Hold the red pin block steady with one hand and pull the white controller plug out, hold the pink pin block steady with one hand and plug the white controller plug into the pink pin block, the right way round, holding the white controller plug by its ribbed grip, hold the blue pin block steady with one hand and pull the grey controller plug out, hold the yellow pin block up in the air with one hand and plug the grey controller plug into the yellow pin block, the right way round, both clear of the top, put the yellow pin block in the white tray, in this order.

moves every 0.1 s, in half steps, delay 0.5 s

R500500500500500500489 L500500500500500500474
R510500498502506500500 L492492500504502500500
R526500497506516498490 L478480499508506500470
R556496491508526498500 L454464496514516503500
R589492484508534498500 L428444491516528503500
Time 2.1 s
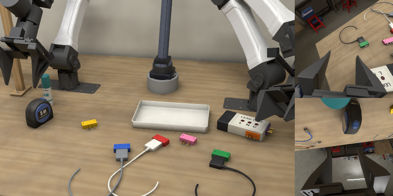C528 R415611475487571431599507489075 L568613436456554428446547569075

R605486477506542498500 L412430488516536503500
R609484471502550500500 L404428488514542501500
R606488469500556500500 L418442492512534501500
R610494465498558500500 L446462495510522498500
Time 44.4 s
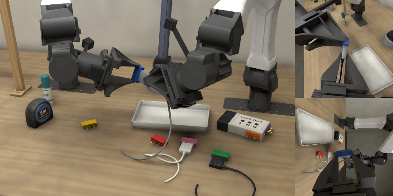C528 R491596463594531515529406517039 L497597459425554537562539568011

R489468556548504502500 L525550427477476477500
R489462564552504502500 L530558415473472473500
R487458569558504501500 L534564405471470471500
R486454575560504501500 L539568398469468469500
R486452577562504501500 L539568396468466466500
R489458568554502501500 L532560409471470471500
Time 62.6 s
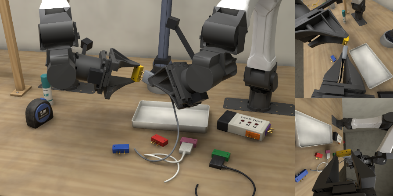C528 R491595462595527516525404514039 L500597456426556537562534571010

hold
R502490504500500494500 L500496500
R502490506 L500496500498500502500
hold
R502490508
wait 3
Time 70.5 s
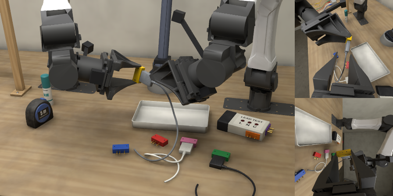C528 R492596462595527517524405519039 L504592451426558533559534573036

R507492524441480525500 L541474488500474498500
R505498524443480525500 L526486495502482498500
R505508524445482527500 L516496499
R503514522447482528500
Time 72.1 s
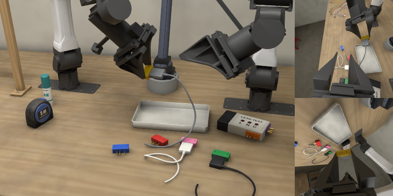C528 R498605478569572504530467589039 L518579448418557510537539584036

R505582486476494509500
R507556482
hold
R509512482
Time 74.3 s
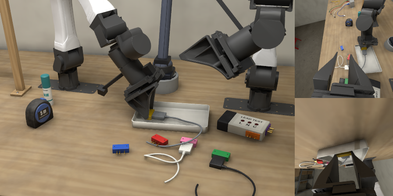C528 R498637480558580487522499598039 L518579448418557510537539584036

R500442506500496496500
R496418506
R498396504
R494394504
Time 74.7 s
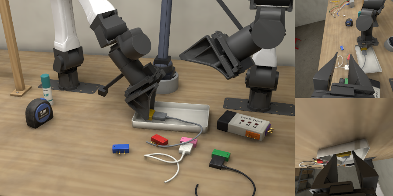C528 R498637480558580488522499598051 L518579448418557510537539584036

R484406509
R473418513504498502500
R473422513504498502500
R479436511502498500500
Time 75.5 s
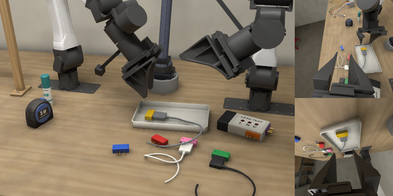C528 R497617480560579486521501598051 L518579448418557510537539584036

hold
hold
hold
hold
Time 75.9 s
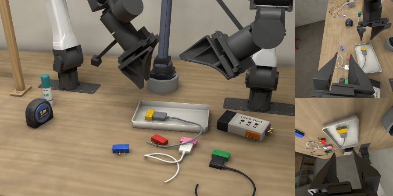C528 R495613481560579487521500598051 L518579448418557509537539584036

hold
hold
hold
hold
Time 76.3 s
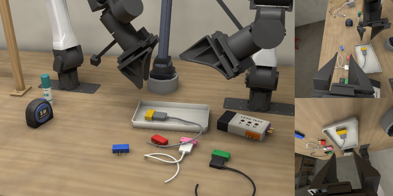C528 R495613481560579487521500598051 L518579448418557509537539584036

hold
hold
hold
hold
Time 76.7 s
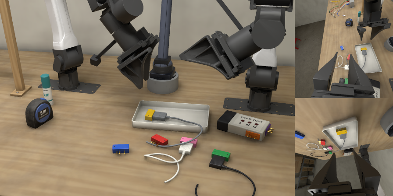C528 R495613481560579487521500598051 L518579448418557509537539584036

done
